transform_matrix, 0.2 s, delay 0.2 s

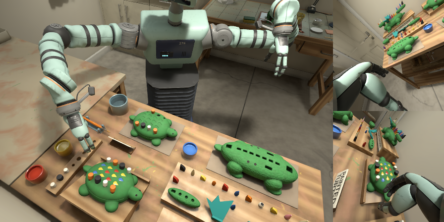R 665 -329 113, 4 3 -100, 93 37 4, 22, tips 13 22 104, 20 57 105, 5 57 105. L 411 358 207, 0 0 -100, -100 0 0, 81, tips 13 10 103, 18 -89 104, 3 -90 105. Base. Camera 1004 -112 632, -67 6 -74, 7 100 2
right matrix: -0.375 0.926 0.035 0.665 0.927 0.374 0.027 -0.329 0.012 0.043 -0.999 0.113; gripper: 0.022; thumb: 0.013 0.022 0.104; index: 0.020 0.057 0.105; middle: 0.005 0.057 0.105
left matrix: 0.000 -1.000 -0.001 0.411 -1.000 0.000 0.000 0.358 0.000 0.001 -1.000 0.207; gripper: 0.081; thumb: 0.013 0.010 0.103; index: 0.018 -0.089 0.104; middle: 0.003 -0.090 0.105
base: 0.000 0.000 0.000

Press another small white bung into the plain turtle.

right matrix: -0.601 0.798 0.051 0.704 0.799 0.600 0.033 -0.405 -0.004 0.060 -0.998 0.081; index: 0.020 0.056 0.105; middle: 0.005 0.056 0.106
left matrix: 0.000 -1.000 -0.003 0.411 -1.000 0.000 0.000 0.358 0.000 0.003 -1.000 0.207
